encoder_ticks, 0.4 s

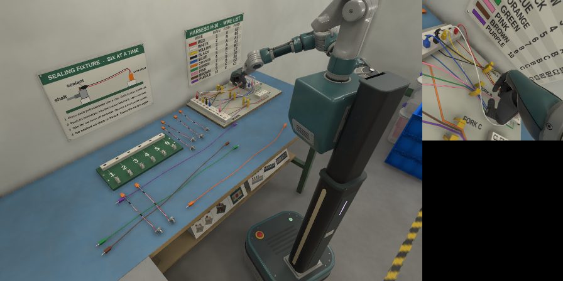R joints 101 24 -118 88 63 -49 61, 649 -22 887, 4 -13 -99, 95 30 0, 8, tips 17 30 106, 18 63 108, 7 43 74, -10 40 66, -21 39 59. Torso joints 650. Base. Camera -445 693 1608, 68 -34 -65, -45 -89 -1
3202,2317,703,3050,2760,1486,2743,8,17,30,106,18,63,108,7,43,74,-10,40,66,-21,39,59,650,0,0,2048

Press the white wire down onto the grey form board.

3193,2316,702,3049,2748,1489,2753,9,17,30,107,18,63,108,7,44,74,-10,40,66,-21,39,59,650,0,0,2048
